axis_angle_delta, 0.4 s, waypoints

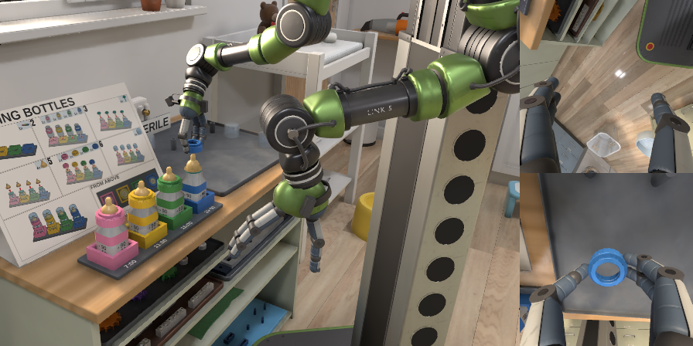R 367 -428 72, 1 0 -100, -50 -86 0, 45, tips 0 -31 145, 12 31 146, -12 32 147. L 258 219 119, 30 0 -95, -95 0 -30, 126, tips 0 75 145, 12 -74 147, -12 -74 147. Base. Camera 429 911 592, -18 -89 -41, -98 17 5

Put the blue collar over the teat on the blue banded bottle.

right position: 0.3 11.7 6.0; rotation: 0.00 0.00 1.00 27.5; gripper: 3.1; thumb: 0.0 1.3 -0.3; index: 0.0 -1.1 -0.2; middle: 0.0 -1.2 -0.2
left position: 0.0 0.0 0.0
base: 0.0 0.0 0.0
